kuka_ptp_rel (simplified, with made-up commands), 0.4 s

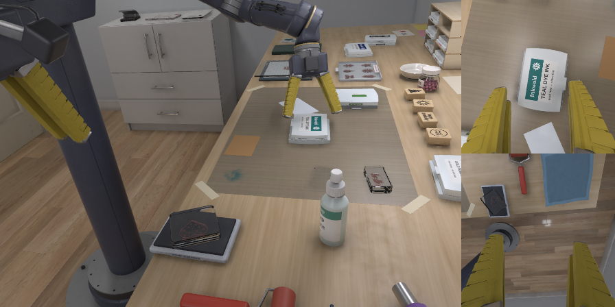R joints 80 50 -75 83 123 -119 61, 652 -405 264, 0 0 -100, 19 -98 0, 110. L joints 43 40 -50 83 89 -80 -1, 667 272 36, 25 -34 -91, -79 -61 1, 101. Camera 1021 -519 447, -54 67 -51, 81 58 -10

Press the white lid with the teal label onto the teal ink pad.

L: PTP_REL {A1 2.04, A2 -3.17, A3 -1.28, A4 -0.83, A5 -1.25, A6 -1.27, A7 3.09}
L: GRIP(100.6)
